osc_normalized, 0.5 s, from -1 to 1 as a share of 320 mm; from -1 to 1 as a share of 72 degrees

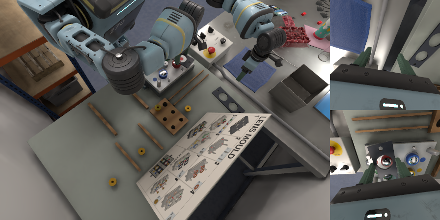R 411 20 112, 0 0 -100, -1 -100 0, 58. L 679 170 54, 0 1 -100, -10 -100 -1, 74. Base. Camera 618 -463 712, -18 35 -92, 81 58 6

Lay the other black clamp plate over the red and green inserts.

[-0.001, 0.001, 0.000, 0.000, 0.000, 0.000, 0.14, 0.000, 0.000, 0.000, 0.000, 0.000, 0.000, -0.34, -0.046, -0.026, -0.071]
